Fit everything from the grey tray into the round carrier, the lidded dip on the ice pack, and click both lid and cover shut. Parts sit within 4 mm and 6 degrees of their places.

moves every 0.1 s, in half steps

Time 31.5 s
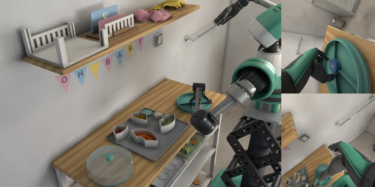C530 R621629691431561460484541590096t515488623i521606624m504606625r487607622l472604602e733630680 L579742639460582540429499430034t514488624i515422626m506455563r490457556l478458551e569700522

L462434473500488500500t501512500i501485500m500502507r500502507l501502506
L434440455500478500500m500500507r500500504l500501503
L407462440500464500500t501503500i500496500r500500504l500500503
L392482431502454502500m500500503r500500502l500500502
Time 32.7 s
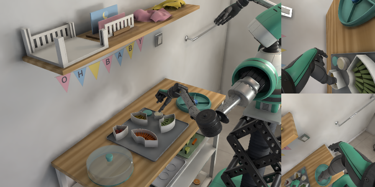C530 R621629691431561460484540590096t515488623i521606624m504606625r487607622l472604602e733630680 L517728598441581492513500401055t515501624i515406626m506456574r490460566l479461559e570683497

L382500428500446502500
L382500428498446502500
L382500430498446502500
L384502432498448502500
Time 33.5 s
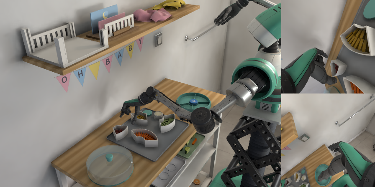C530 R621629691431561460484540590096t515488623i521606624m504606625r487607622l472604602e733630680 L473728568458579455573500432055t515501624i515406626m506456574r490460566l479461560e565688509

L445514468498490502500
L460520477498496500500
L479522490500498500500
L492518497
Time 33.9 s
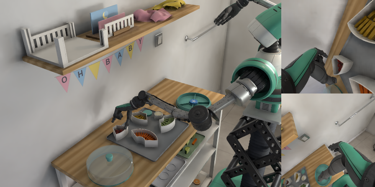C530 R621629691431561460484540590096t515488623i521606624m504606625r487607622l472604602e733630680 L464732563461579453577500436055t515501624i515406626m506456574r490460566l479461560e564688514

hold
hold
L500500502
hold
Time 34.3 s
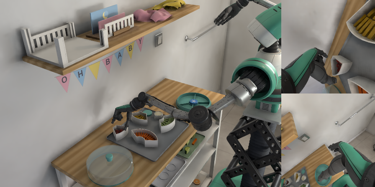C530 R621629691431561460484541590096t515488623i521606624m504606625r487607622l472604602e733630680 L464733563461579453577500436055t515501624i515406626m506456574r490460566l479461560e564689514

hold
hold
L500506500
L500514502498500500500
L502526502
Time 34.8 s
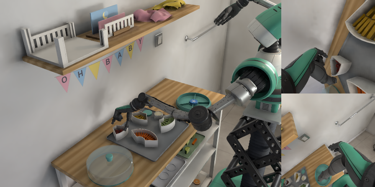C530 R621629691431561460484541590096t515488623i521606624m504606625r487607622l472604602e733630680 L463735563461579452577500436055t515501624i515406626m506456574r490460566l479461560e564689515

L500532500
L500530498e500502502
L500520500
hold
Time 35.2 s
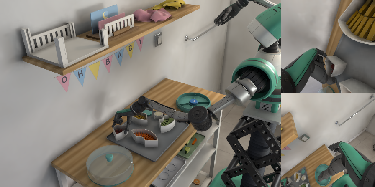C530 R621629691431561460484541590096t515488623i521606624m504606625r487607622l472604602e733630680 L463741563461578452577499436055t515501624i515406626m506456574r490460566l479461560e564690516

hold
hold
L500502500t500494500i500504500
L500504498t500488500i500510500
Lt500488500i500510500
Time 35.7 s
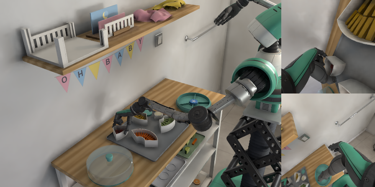C530 R621629691431561460484541590096t515488623i521606624m504606625r487607622l472604602e733630680 L464741563461578452577499436047t515495624i515410626m506456574r490460566l479461560e564691516

Lt500488500i500510500
Lt500497500i500502500
Lt501491500i501509500m500500497r500500498l500499498
Lt501484499i502516499r500500497l501500497
Lt501483499i502517500m500500497l501499497
Lt501481498i501518499m500500497r500500497l501499497
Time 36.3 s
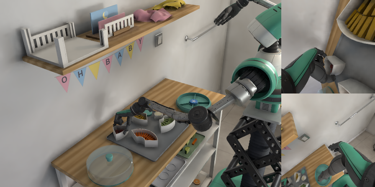C530 R621629691431561460484541590096t515488623i521606624m504606625r487607622l472604602e733630680 L464741563461578452577499436042t515492624i516413625m506456571r490460564l479461557e564691516

L502498500m500500497r500500497
L502488500m500500497r500500497l500500498
L502474500m500500497r500500497l500500498
L504452504500504500500
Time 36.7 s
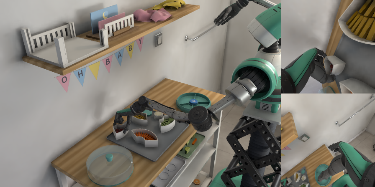C530 R621629691431561460484541590096t515488623i521606624m504606625r487607622l472604602e733630680 L464739563460578452577500436042t516492624i515413626m506456568r490460560l479460554e564690515

L515436507500508500500m500500497r500499497l500499498
L540426523500518500500
L569430538500530500500i501518499m500500497l500499498
L597450554500544500500m500499498r499499498
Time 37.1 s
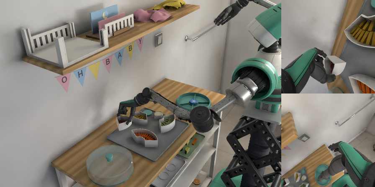C530 R621629691431561460484541590096t515488623i521606624m504606625r487607622l472604602e733630680 L469727566456578456571500429042t516491624i515413626m506456565r490459557l479459552e565685507

L616474562500554500500
L624494568500558498500
L624500570500558498500
L622502570500558498500
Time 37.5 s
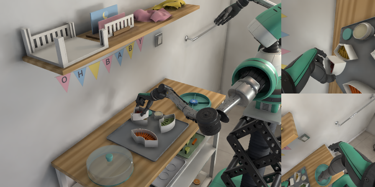C530 R621629691431561460483541590096t515488623i521606624m504606625r487607622l472604602e733630680 L495722582441578478535500406042t516491624i515413626m506455563r490458556l478459551e569680495

L622502570500558498500
L622500570502558498500
L622500570502558498500
L622500570502560498500
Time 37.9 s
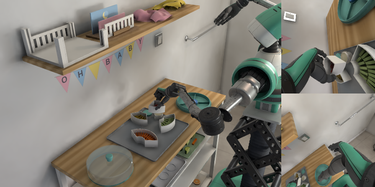C530 R621629691431561460484541590096t515488623i521606624m504606625r487607622l472604602e733630680 L517722595438578500500500400042t516491624i515413626m506455563r490458556l478459551e571677492

L620500572502560498500
L618500570500558498500
L614500569500556500500e485522531
L608502565502554500500e483522540
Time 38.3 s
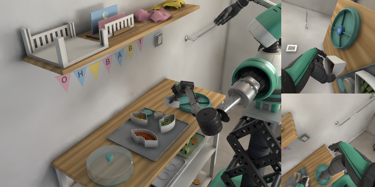C530 R621629691431561460484540590096t515488623i521606624m504606625r487607622l472604602e733630680 L544722612445579527455499411042t516491624i515413626m506455563r490458556l478459551e569680496

L597504560502548498500e486530543
L583514551500538498500
L568524542500526498500
L549532530500516500500
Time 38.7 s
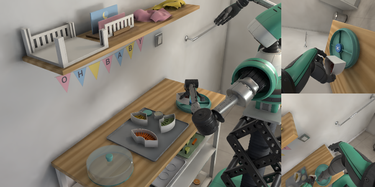C530 R621629691431561460484541590096t515488623i521606624m504606625r487607622l472604602e733630680 L561724623454579540434499425042t516491624i515413626m506455563r490458556l478459551e567687505

L532536519502510500500
L517532511
L506524503
hold
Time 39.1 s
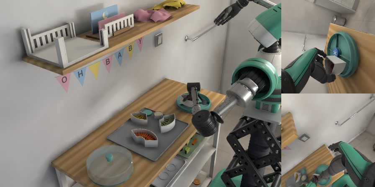C530 R621629691431561460484541590096t515488623i521606624m504606625r487607622l472604602e733630680 L567732627457579544429500429042t516491624i515413626m506455563r490458556l478459551e568691507

L500502500
hold
hold
hold
L498500500496502498500
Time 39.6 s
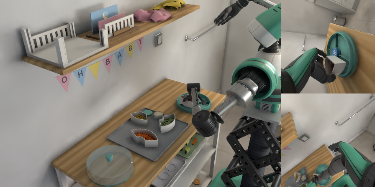C530 R621629691431561460484541590096t515488623i521606624m504606625r487607622l472604602e733630680 L567732627457579544429500429042t516491624i515413626m506455563r490458556l478459551e568691507

L498500502494504497500
L496500504494504495500
L496500504496502496500
L496506502
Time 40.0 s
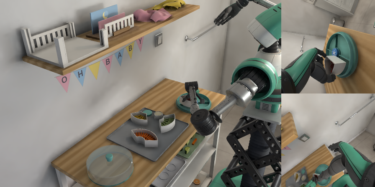C530 R621629691431561460484541590096t515488623i521606624m504606625r487607622l472604602e733630680 L566733627460582542428499431042t516491624i515413626m506455563r490458556l478459551e567691509

L498512500498500500500
L500520498
L502524498
L502526500
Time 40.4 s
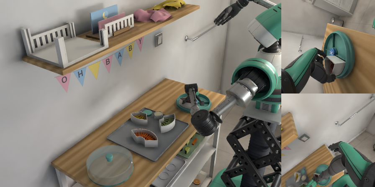C530 R621629691431561460484541590096t515488623i521606624m504606625r487607622l472604602e733630680 L566737627460582541428499431042t516491624i515413626m506455563r490458556l478459551e567692510

L500524500
L498518500
L500512500
hold
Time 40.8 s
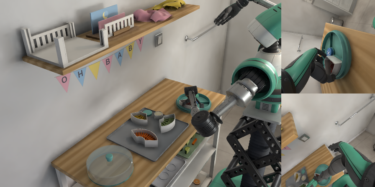C530 R621629691431561460484541590096t515488623i521606624m504606625r487607622l472604602e733630680 L566741627460582541428499431042t516491624i515413626m506455563r490458556l478459551e568693510

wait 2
Lt500491500i501509500r500499500
L500498500t499500500i500501500r500500499
Lt500501500i500499500r500501500
L500496500t500501500i500498500r500501500
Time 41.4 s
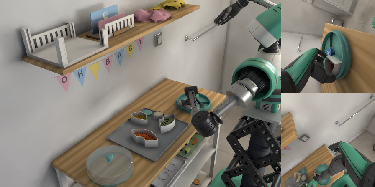C530 R621629691431561460484541590096t515488623i521606624m504606625r487607622l472604602e733630680 L566741627460582541428499431045t515493624i515412625m506455563r490458556l478459551e568693510

L500488500t500502500i500498500
L500476498t500502500i500498500r500499500
L496456494500496500500t500507500i500494500m500501504r500501502l500500502
L491444487500490498500i500496500m500501507r500500504l500501503
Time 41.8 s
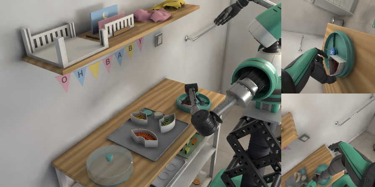C530 R621629691431561460484541590096t515488623i521606624m504606625r487607622l472604602e733630680 L566736627459582540428499430049t516496624i515408626m506456564r490459557l478459551e567692509

L482450471500474498500m500502507r500501504l501502506
L470470456498454498500m500500506r500500503
L466484451498442498500m500500504r500501506l500500503
L464490451500436498500m500499503l500500502
